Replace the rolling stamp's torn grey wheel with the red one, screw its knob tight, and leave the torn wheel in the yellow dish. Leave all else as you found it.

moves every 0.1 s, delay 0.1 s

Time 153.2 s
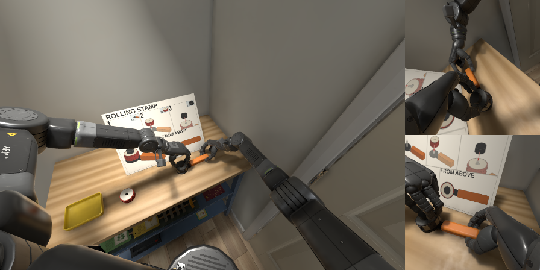C546 R502661367451583473452500588022t515528624i524566625m507566624r489543556l478542550e561601288 L473652351500600500408500460038t515480625i523427626m507427626r490459566l479461559e396560309

Rt502523492i498488496m499491497 L502499498500520500500
L500499498500521500500e499524495
L501499499500529500500e505531497
L501499498500540500500
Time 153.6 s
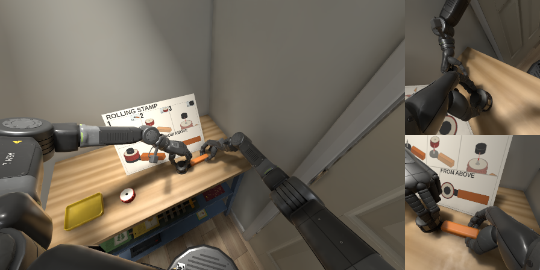C546 R502661367451583473452500588022t515528624i523566625m506566625r489543556l478542550e561601288 L474652351500600500400499492038t515480625i523427626m507427626r490459566l479461559e396570308

L501499498500548500500
L502499499501552500500
L502499499501554500500
L501499499500555500500
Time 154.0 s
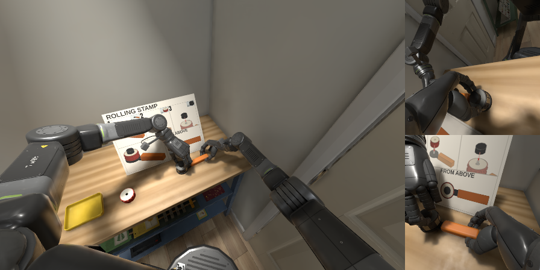C546 R502661367451583473452500588022t515528624i523566625m506566625r489543556l478542550e561601288 L474652351501600500420500560038t515480625i523427626m507427626r490459566l479461559e410577315

Rt503526491i498486496m499489496 L500499499500555501500e551499522
Rt503523492i499488496m500490496 L500499499501554501500
Rt503526491i499486496m500489496 L500498500501555502500e547492515
Rt504529489i498485495m499487495 L500499500501555502500
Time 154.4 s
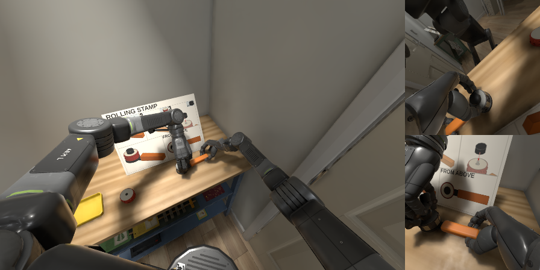C546 R502661367451583473452500588022t515528624i524566625m507566624r489543556l478542550e561601288 L474652351501600499486501599038t515480625i523427626m507427626r490459566l479461559e428576322

Rt502522493i498488497m499491497 L500498501501544502500
L499499500501523501500e515495504
Rt503525491i499487496m500489496
Rt503528490i499485495m499488496
